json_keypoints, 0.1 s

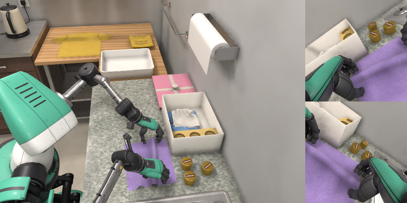R 583 -114 35, 4 13 -99, 100 1 4, 47, tips 15 16 124, 21 78 125, 4 78 125, -13 79 122, -28 80 109. L 597 71 32, 3 -12 -99, -100 0 -3, 47, tips 15 -16 125, 21 -77 125, 4 -78 125, -12 -78 121, -28 -80 109. Base. Camera 498 -669 890, 11 76 -64, 99 -13 0
{"right": {"points": [577.7, -128.7, 153.6, 549.1, -113.9, 33.2, 616.0, -113.4, 36.0], "thumb": [14.6, 16.1, 124.5], "index": [20.7, 78.1, 125.1], "middle": [3.9, 78.0, 125.0], "ring": [-12.7, 78.8, 121.7], "little": [-27.6, 80.5, 109.2]}, "left": {"points": [593.2, 85.1, 151.2, 563.2, 70.7, 31.1, 630.3, 70.5, 33.1], "thumb": [14.9, -15.7, 124.6], "index": [21.2, -77.4, 124.9], "middle": [4.3, -78.3, 125.1], "ring": [-12.5, -77.8, 121.3], "little": [-28.0, -80.1, 109.1]}, "base": [0.0, 0.0, 0.000]}

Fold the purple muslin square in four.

{"right": {"points": [577.3, -128.7, 147.7, 549.0, -113.9, 27.3, 615.7, -113.4, 30.2], "thumb": [14.5, 15.8, 124.5], "index": [20.7, 78.3, 125.1], "middle": [3.9, 78.1, 125.1], "ring": [-12.7, 78.6, 121.6], "little": [-27.6, 80.2, 109.4]}, "left": {"points": [592.9, 85.2, 145.8, 563.0, 70.7, 25.6, 630.3, 70.6, 27.8], "thumb": [15.3, -15.9, 124.3], "index": [21.2, -77.3, 125.0], "middle": [4.3, -78.2, 124.8], "ring": [-12.5, -77.6, 121.3], "little": [-27.9, -79.8, 109.1]}, "base": [-0.1, 0.0, 0.000]}
